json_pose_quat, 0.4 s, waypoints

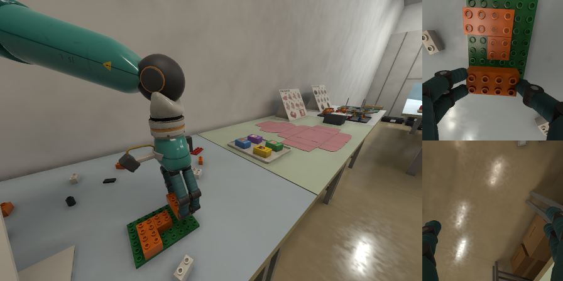R 352 -443 248, -1 0 -100, 14 99 0, 126, tips 0 -75 146, 12 74 147, -12 74 147. L 386 185 62, -1 -3 -100, 52 85 -4, 57, tips 0 36 145, 12 -38 146, -12 -37 146. Base. Head 22 22. Camera 194 34 294, 86 34 -38, 37 -93 0
{"right": {"position": [0.352, -0.443, 0.248], "rotation": [0.004, -0.068, -0.998, -0.001], "gripper": 0.126, "thumb": [0.000, -0.075, 0.146], "index": [0.012, 0.074, 0.147], "middle": [-0.012, 0.074, 0.147]}, "left": {"position": [0.386, 0.185, 0.062], "rotation": [0.001, -0.269, -0.963, 0.018], "gripper": 0.057, "thumb": [0.000, 0.036, 0.145], "index": [0.012, -0.038, 0.146], "middle": [-0.012, -0.037, 0.146]}, "base": [0.000, 0.000, 0.000], "head": [0.375, 0.392]}

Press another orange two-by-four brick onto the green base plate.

{"left": {"position": [0.380, 0.177, 0.042], "rotation": [0.001, -0.271, -0.962, 0.020], "gripper": 0.042, "thumb": [0.000, 0.001, 0.133], "index": [0.012, -0.008, 0.139], "middle": [-0.012, -0.007, 0.138]}}
